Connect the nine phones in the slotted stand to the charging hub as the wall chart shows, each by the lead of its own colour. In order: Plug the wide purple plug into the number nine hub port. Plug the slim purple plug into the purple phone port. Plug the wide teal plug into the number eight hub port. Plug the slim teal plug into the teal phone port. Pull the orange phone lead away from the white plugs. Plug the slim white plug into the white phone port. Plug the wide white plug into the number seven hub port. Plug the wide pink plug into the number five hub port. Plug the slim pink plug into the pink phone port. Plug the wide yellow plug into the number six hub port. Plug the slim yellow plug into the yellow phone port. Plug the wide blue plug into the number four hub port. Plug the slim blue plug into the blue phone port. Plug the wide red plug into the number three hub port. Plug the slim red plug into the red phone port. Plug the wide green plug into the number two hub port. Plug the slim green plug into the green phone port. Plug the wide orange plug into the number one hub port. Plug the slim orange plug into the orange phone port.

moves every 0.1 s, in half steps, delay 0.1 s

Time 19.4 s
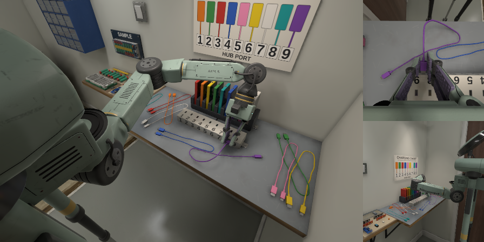C541 R539620356470586460420500560015e468570397

R512482519
R514484518
R512488517
R507494511
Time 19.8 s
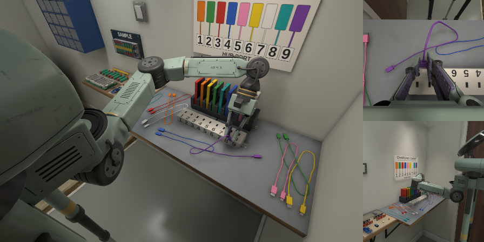C541 R541616360470586459420500560016e470569396

R502498504502500500490
hold
hold
hold
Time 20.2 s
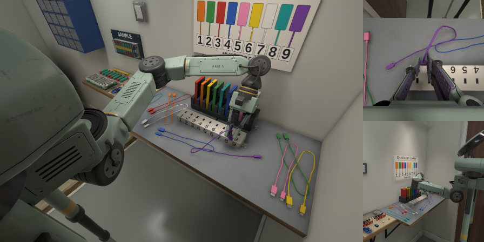C541 R542615361470587460420500560015e471569396

hold
hold
R500484500500496500500
R500468500498488500500
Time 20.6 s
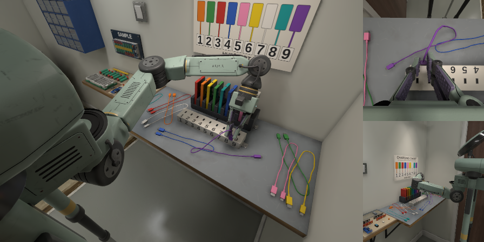C541 R542615361470587460420500559015e471569396

R500462498498472500500e476480505
R502466498496454502500e459476507
R502468500494436503500e441480511
R504466499492426501500e425484513
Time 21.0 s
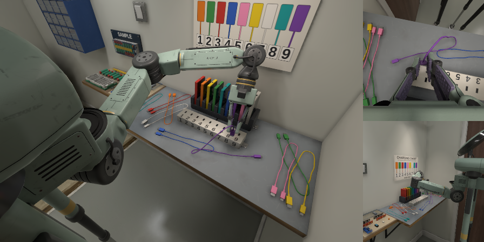C541 R543608361481586452407499537015e466565397

R508464503492422499500e419480510
R515470506492422499500e422480506
R524478511490422499500e426480501
R530482514492420497500e432490501
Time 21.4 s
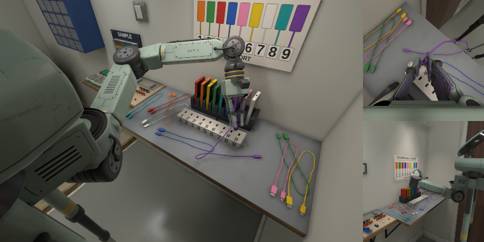C541 R545601361511583445402500481015e451560399

R533484518493422495500e437498500
R531488518493430495500e447486495
R526504515495442495500
R520524512498454496500
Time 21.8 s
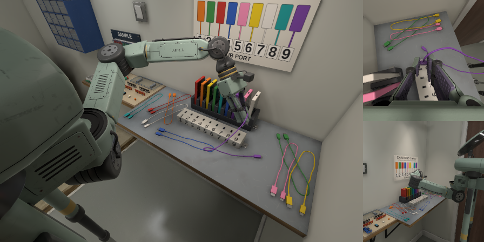C541 R552598365540580455426499433015e438558399

R513544508498470496500
R506554503500484498500
R502546502
R500534500
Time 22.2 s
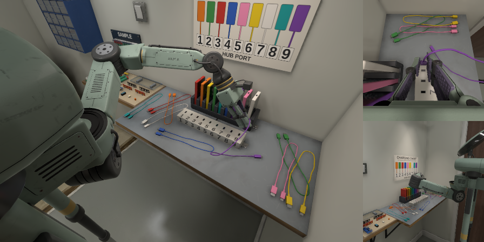C541 R554608366550578463440500420015e434556398

R500516500
hold
hold
hold
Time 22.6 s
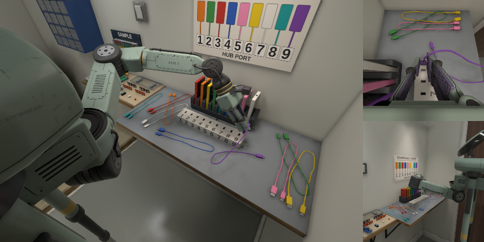C541 R554611366550578463440500420015e434558398

hold
hold
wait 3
R498502502
R495502505
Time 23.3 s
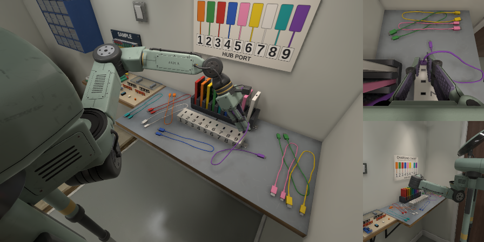C541 R554611366550578463440500420015e434558398

R491504505e490500499
R491504505e490500499
R491506505e490500499
R493506505
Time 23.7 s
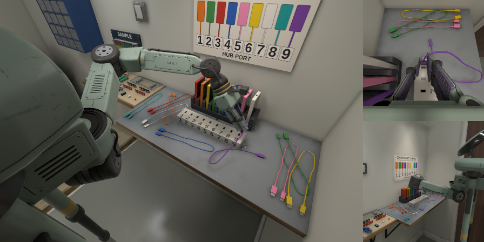C541 R552611367550578463441500420015e432558398

R495506505
R494508503
R496510502
R498510502
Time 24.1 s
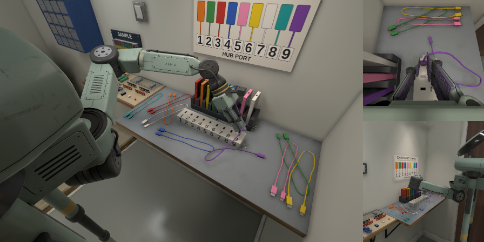C541 R551613368550578463440500420015e431559398

R500510500
R500510500
R500510500
R500512500
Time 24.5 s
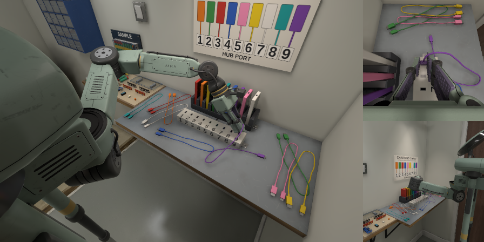C541 R551615368550578463440500420015e430560399

R500516500
R500518500
R500520500
R500522500
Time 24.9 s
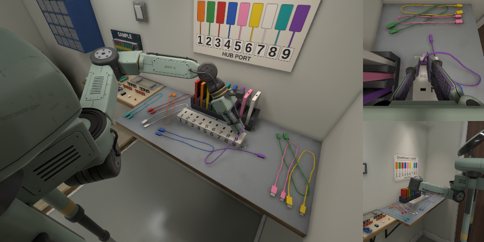C541 R551616368551578463440501420015e430561399

hold
hold
R500508500
R500502500500500502510
R500502500500500502509
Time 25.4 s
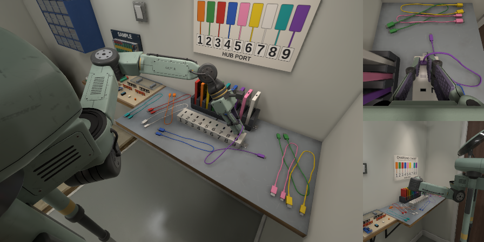C541 R551616368551578463441500420015e430561399

hold
hold
R498496502
R485482512
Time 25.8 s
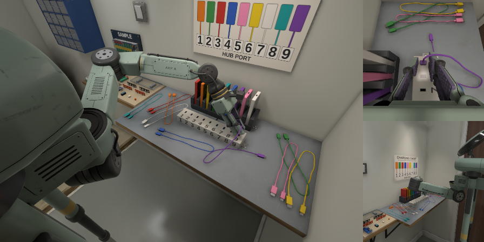C541 R551617368550578463440500420024e430561399

R471468522e473488491
R465454525505500507500
R467446524510502515500
R476446515515506520500e517456488
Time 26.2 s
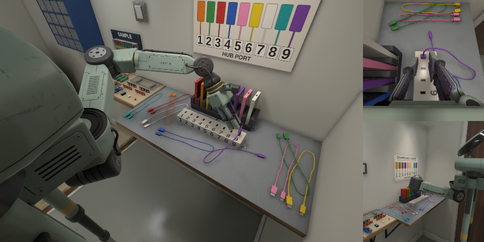C541 R546611372549580464441500419024e426558397

R487450508517514522500e538468495
R503462492516534518500e563488504
R519478475514554512500e587526517
R530486464511570511500e607538517
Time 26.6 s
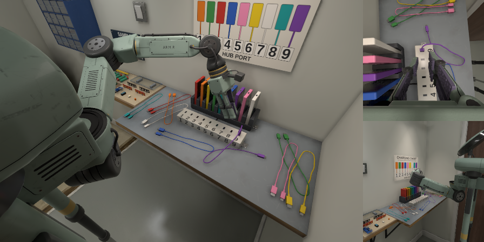C541 R543600374533589469431500427024e432551396

R537488459513580508500e619520503
R537488455513584506500e618504489
R537486455513588504500e616498479
R537488459514586500500
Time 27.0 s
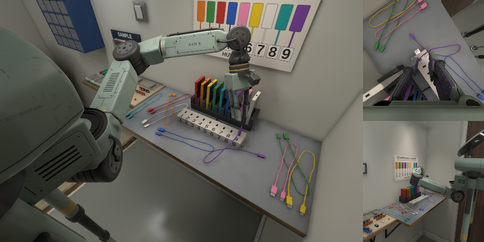C541 R549597366509593466403500475024e456556397

R537490461514584498500e594488466
R533496462514584496500e584486463
R530504466513584494500e570494467
R528514470511586493500e561506472
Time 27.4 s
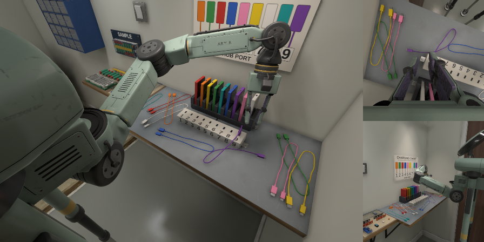C541 R557595357490596476407500537024e476554390

R525522475509584491526e548510478
R521530477509584489500
R518536482506582487500
R514544486504584487500e512528502
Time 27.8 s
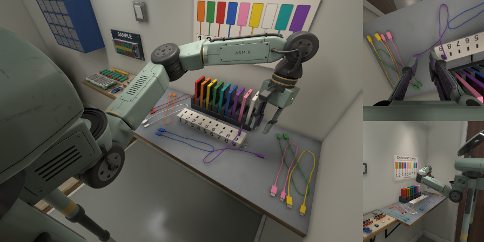C541 R563599352486599491448500585031e487557385

R513552488502586488500e503532508
R511554491502582486500e499532510
R509550493500572488500e494534513
R505542495499562490500e492532513
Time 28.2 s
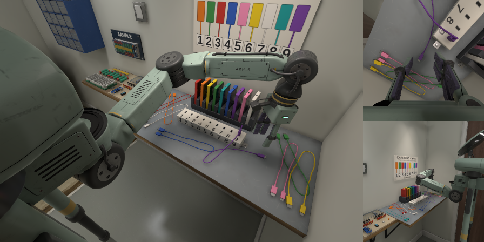C541 R565610349493600501507500600050e489563386

R504534498497550492500e488530514
R502524500497536494500e493524509
R500516498498524496500e493514507
hold
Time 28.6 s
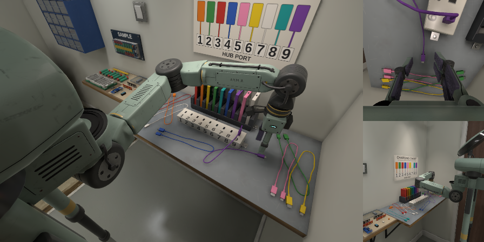C541 R566617348499600501544500590050e487570389

hold
R500500500500500500500
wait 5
R500514500500498500469
R500530502500496500500
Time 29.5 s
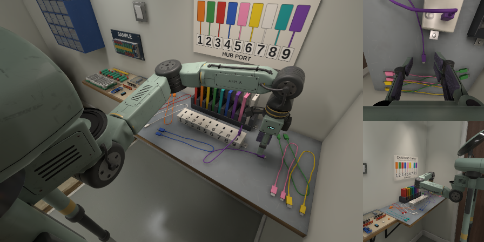C541 R566618348500600500549500587050e487570389

R498538502500496500500
R498536500500496500500
R500528500
R500522500
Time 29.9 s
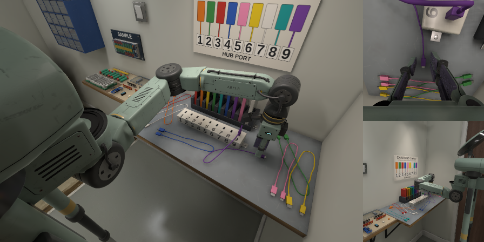C541 R566625348500600500547500589028e487574390

R500512500
R500504500
hold
R500500500500500500491
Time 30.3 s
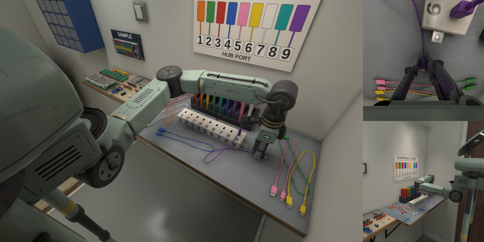C541 R566628348500600500546500589019e487576390

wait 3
R500502500
R500504500
R500508500
R500510500
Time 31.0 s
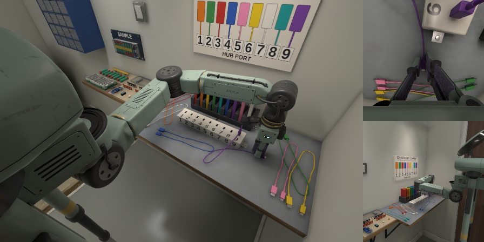C541 R566629348500600500546500589012e487576390

hold
hold
R500508500
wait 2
R500504500500500500503
R500502500
R500504500
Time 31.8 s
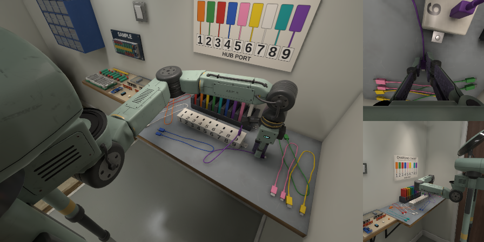C541 R566629348501600500546500589013e486576390

R500508498500500502495e504496498
hold
hold
hold
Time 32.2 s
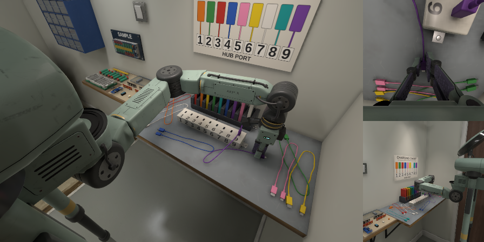C541 R566629348500600500546500589012e487576390

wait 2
R500480502500494502500
R500454502502486504500
R498424498503472510500e514452484
R494404497504458516500e521420471
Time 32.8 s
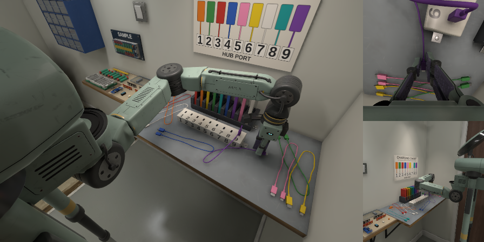C541 R566623348498600501540500592012e487573389

R489394495504450518500e518404464
R483398492504446520500e514418464
R472420487503448520500e507446475
R460448485500452518500e495468491
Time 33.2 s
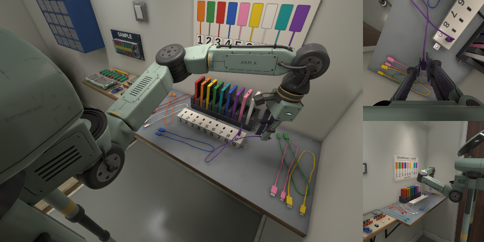C541 R563601347484599501503500600012e491556383

R444482485498456518500e477486509
R428502491496458517500e459496525
R411506513494452519500e431502541
R404502534490448519500e413500545
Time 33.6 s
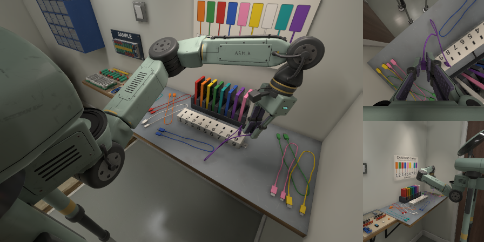C541 R547597345472596490466499594012e482551386

R413506543488448518500e409504542
R433516543490450515500
R464544533488454516500
R487568526488456514500
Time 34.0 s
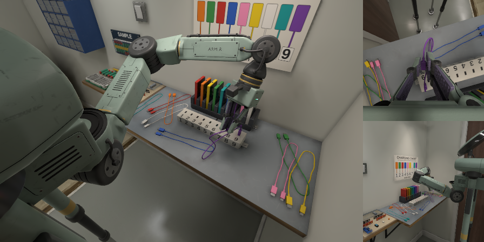C541 R534600353469591474437500577012e468552392

R505578522489464511500e486544518
R510574519493476507500e496538513
R510560515496486502500e503530508
R510542515
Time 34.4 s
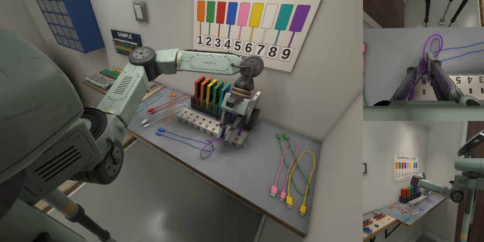C541 R534616357469587460421500561012e464561397

R512520515
R512500515
R512488515500500500500
R512484515
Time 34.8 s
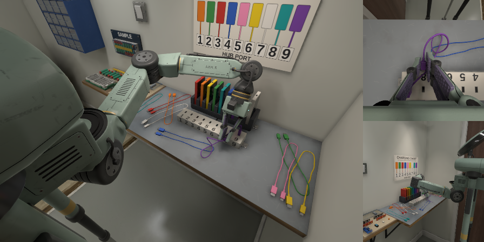C541 R537619360470586460420500560012e465564397

R512486517
R510490517
R507494509
R502498504502500500494
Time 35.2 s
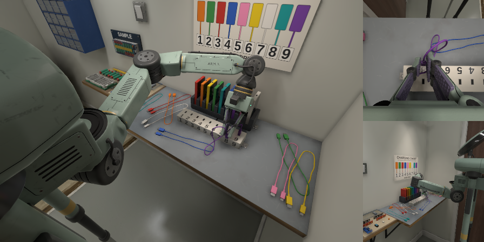C541 R539616363470586459420500560012e467564396

hold
hold
hold
hold
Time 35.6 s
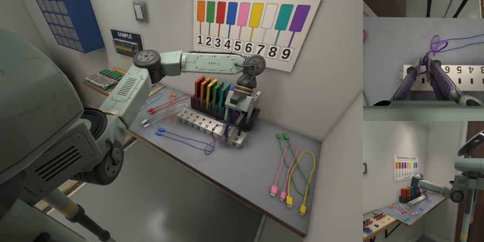C541 R539616364470587460420500559012e467564396

hold
R500478500500496500500
R500456500500490500500
R500436500498474500500e479464497
R502422504494458503500e465458496
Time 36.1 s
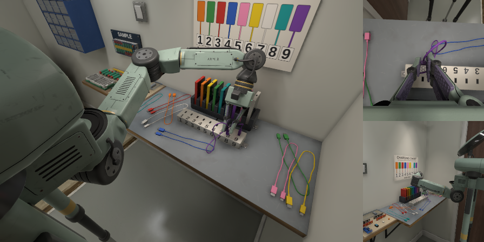C541 R539610363472587458416500555012e467562396

R502406514492444503500e451458498
R505394524492434501500e446478505
R508390535492428501500e447498509
R514396545490424501500e455508510
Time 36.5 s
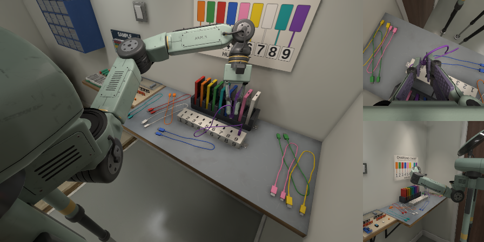C541 R540589367493584447401500514012e457554396

R525410557490422499500e463506507
R535424570492422497500e472506505
R544442577492428497500e480500501
R549458583493432495500e490500501
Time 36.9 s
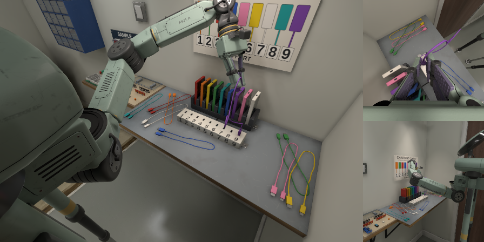C541 R546570380525581446409500458012e449554397

R548476575495440495500e497510504
R543494565498450496500e494508503
R533520552498462496500e488508503
R525546539499474496500
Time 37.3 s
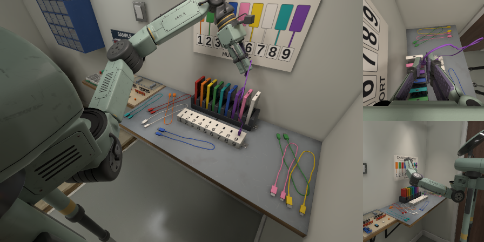C541 R555566395547578458433499425012e448555398

R517562524500486498500
R510566515
R505552507
R502536504
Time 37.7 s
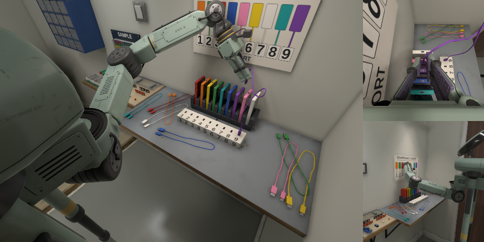C541 R559578400551577462440499420012e446561399

R500518502
hold
R500500500
hold
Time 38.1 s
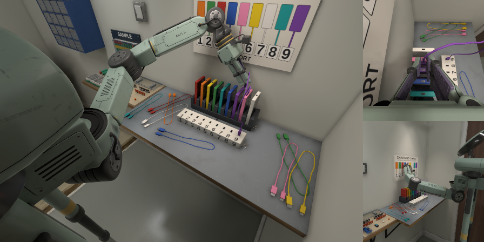C541 R559582401551577462440500420012e445563400

hold
hold
hold
hold
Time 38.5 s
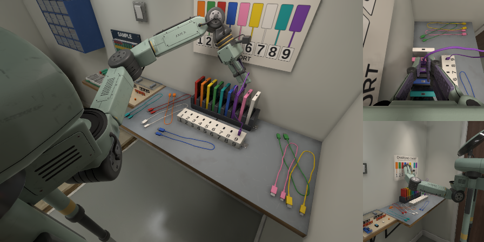C541 R559582401551577462440500420012e445563400

hold
hold
hold
R498500500
R495502505
